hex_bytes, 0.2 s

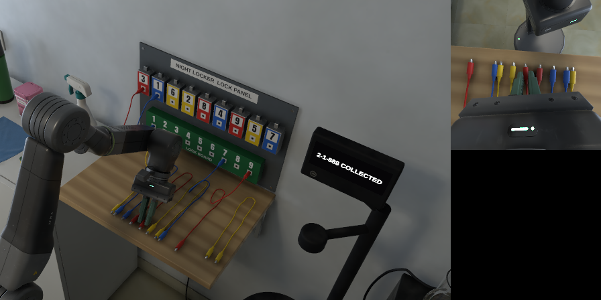R -110 983 821, -19 85 -50, -94 0 35, 10. Base. Camera 1858, 8 65 76, 99 -12 0

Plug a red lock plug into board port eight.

83D7E47287F57D7751FFF800800800
